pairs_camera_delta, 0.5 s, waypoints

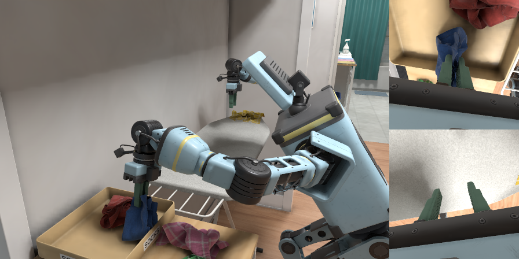R 205 -134 1693, 1 95 32, 38 -30 87, 49. L -160 212 922, -13 98 15, 53 -6 85, 9. Base. Camera 1466, -1 -95 -33

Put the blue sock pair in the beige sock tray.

R: rotation rx=+0.1 ry=+0.0 rz=+0.0 | L: position x=+16 y=+17 z=+46 rotation rx=+0.3 ry=-1.2 rz=-1.0 grip=-5 | base forward=+0 left=+0 turn_left=+0.0
